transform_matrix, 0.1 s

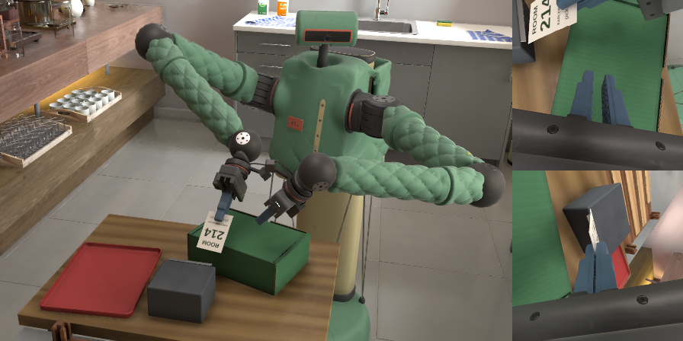R 880 117 167, 76 12 -64, 62 12 77, 0. L 831 213 171, 0 -64 -76, -100 1 -1, 12. Base. Camera 1975 843 884, -79 -45 -41, -51 86 3
right matrix: -0.169 0.625 0.762 0.880 0.986 0.118 0.121 0.117 -0.014 0.772 -0.636 0.167; gripper: 0.000
left matrix: -0.017 -1.000 0.001 0.831 -0.764 0.012 -0.645 0.213 0.645 -0.012 -0.764 0.171; gripper: 0.012
base: 0.000 0.000 0.000

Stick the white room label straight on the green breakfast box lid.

right matrix: -0.081 0.550 0.832 0.830 0.997 0.054 0.061 0.136 -0.011 0.834 -0.552 0.166
left matrix: -0.017 -1.000 0.001 0.830 -0.765 0.012 -0.644 0.216 0.644 -0.012 -0.765 0.166
